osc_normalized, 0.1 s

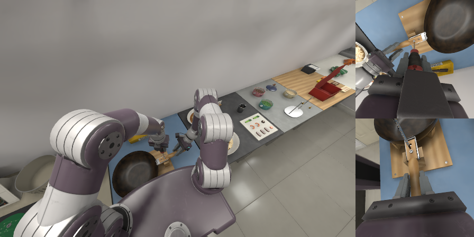R 301 -150 111, -11 69 -72, 99 1 -14, 27. L 298 -62 264, 1 0 -100, 50 87 0, 33. Base. Camera 10 -33 892, 56 -25 -79, -41 -91 0

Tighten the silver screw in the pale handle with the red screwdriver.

[0.000, 0.000, 0.000, 0.000, 0.000, 0.000, 0.63, -0.007, -0.002, 0.002, -0.006, 0.003, 0.284, 0.50, 0.000, 0.000, 0.000]
